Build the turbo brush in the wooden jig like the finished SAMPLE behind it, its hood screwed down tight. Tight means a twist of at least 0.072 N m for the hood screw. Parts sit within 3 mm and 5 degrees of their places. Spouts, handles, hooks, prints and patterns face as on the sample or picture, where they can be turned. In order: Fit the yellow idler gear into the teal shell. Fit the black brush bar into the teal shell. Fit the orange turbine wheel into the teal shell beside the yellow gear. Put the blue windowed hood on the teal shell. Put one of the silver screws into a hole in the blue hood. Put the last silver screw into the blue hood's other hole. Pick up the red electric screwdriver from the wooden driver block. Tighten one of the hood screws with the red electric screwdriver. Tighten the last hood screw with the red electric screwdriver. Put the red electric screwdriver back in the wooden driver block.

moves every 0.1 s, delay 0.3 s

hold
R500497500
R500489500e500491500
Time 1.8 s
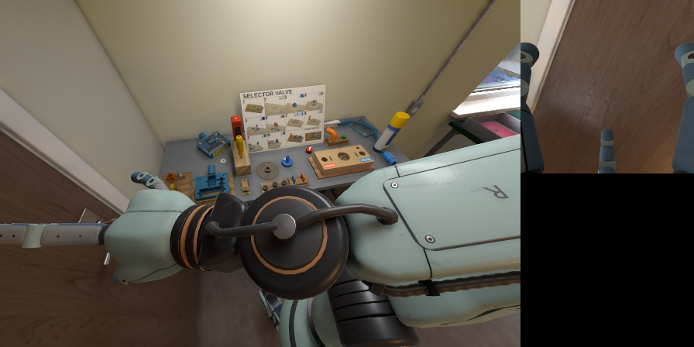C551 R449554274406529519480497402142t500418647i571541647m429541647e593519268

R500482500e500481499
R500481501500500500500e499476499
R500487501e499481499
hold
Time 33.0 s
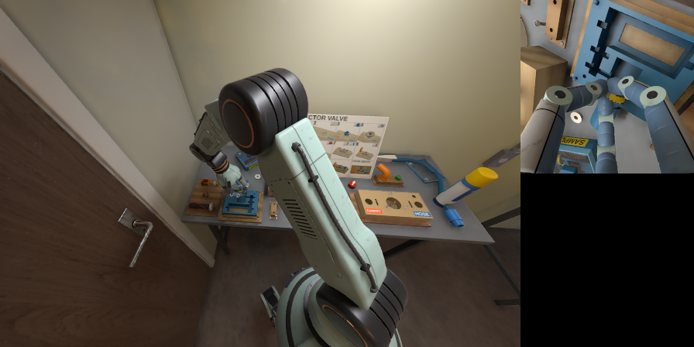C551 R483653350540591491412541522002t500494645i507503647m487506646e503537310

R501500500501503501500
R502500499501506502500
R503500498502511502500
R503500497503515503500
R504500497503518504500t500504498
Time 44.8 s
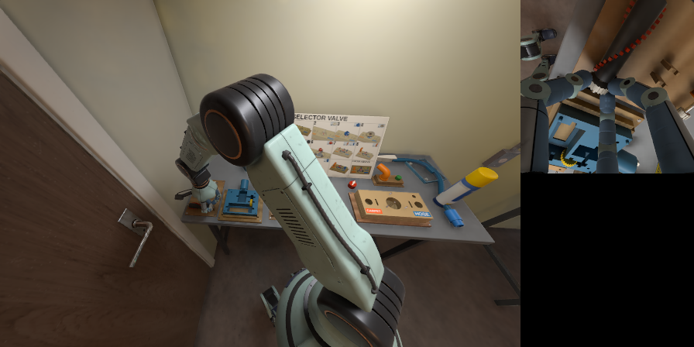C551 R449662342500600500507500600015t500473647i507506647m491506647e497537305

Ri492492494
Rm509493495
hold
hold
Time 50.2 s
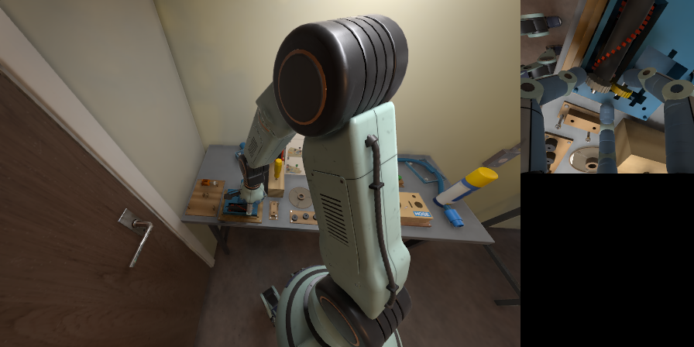C551 R492659339493600501510500599044t500468647i525514647m475515647e521522301

hold
R496500497
R492500494
R491500494
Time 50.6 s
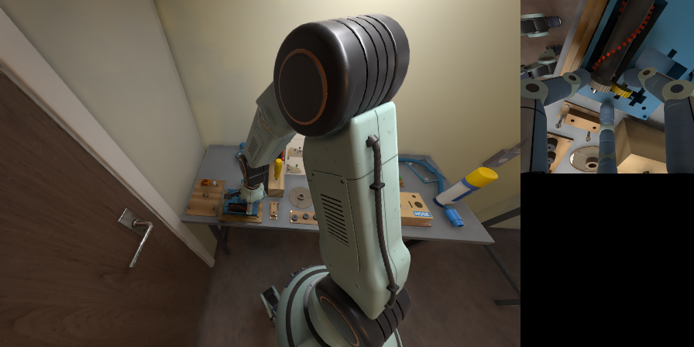C551 R492659339493600501510500599042t500471647i525514647m475515647e521521301

R492500496
R495500499
R496500500
hold
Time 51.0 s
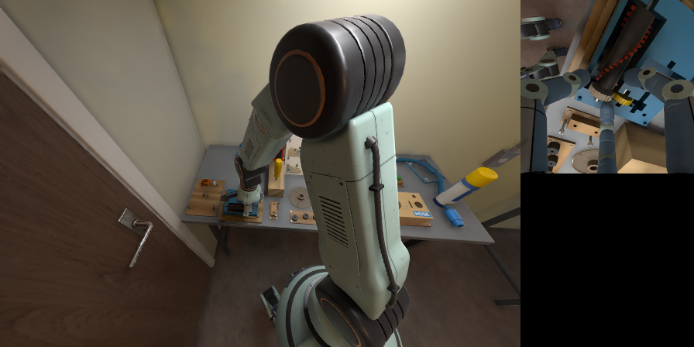C551 R489658337493600501510500599042t500471647i525514647m475515647e520521300

hold
hold
hold
hold
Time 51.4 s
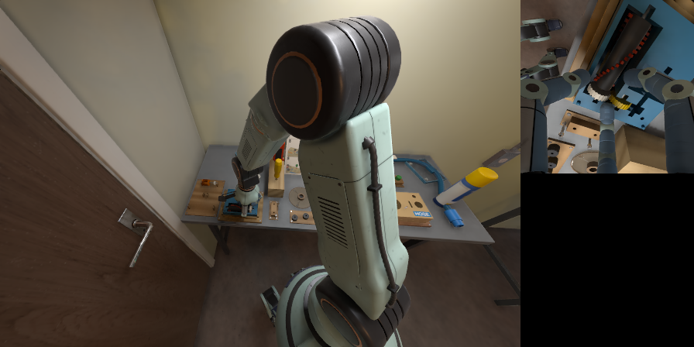C551 R487658337493600501510500599042t500471647i525514647m475515647e519522300

R499492500
R498484501t500497500i503502500m498501500
R492483505
R483486512500500499500
R472492521
R463498527500499498500
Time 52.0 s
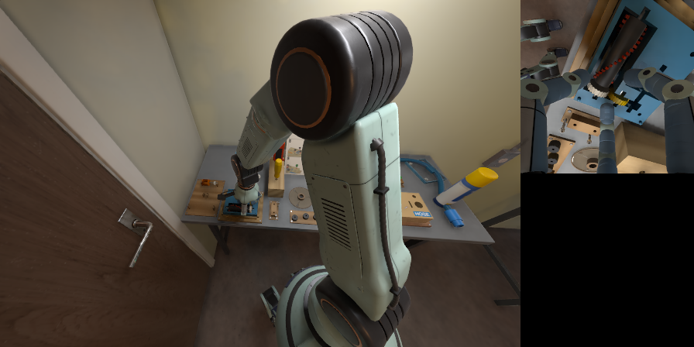C551 R487655337493600501510500599043t500470647i525515647m474515647e521520298

R459501529
R458500530500499499500
R458500530500499499500
R458500531500499499500
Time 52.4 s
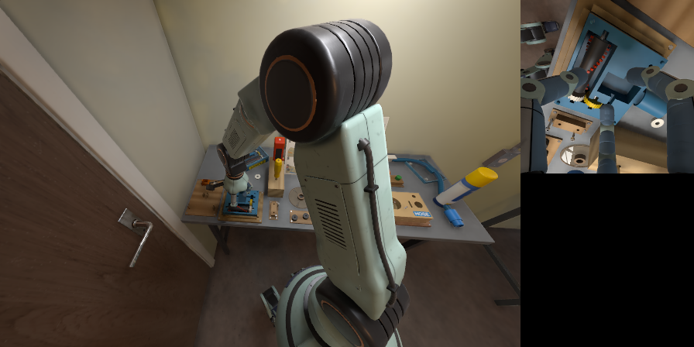C551 R476651345495600501509500600048t500468647i528516647m473516647e516523301

R457500531500499499500
R457501530500499499500
R460501528501499499500
R466502525501500499500
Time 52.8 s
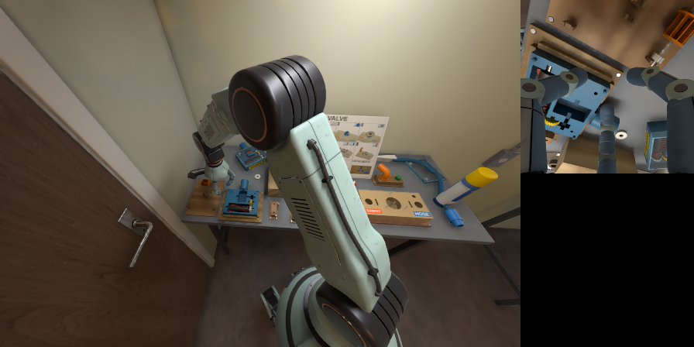C551 R457651358497600500508500600048t500468647i528516647m473516647e506534309

R478507516
R490511508
R497508502
hold
